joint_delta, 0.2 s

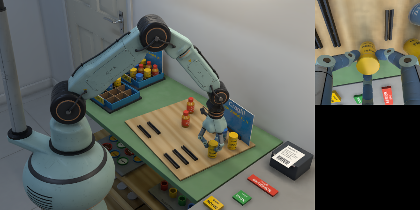R joints 50 45 95 5 37 11, 344 -417 70, 1 -1 -100, 43 -90 1, 32, tips 0 -23 146, 21 12 146, -21 13 146. Torso joints 323. Base. Camera -823 -794 1064, 73 40 -55, 48 -88 0

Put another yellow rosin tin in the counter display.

R499483504498512502486t500511496i488493495m514491494 B500500500
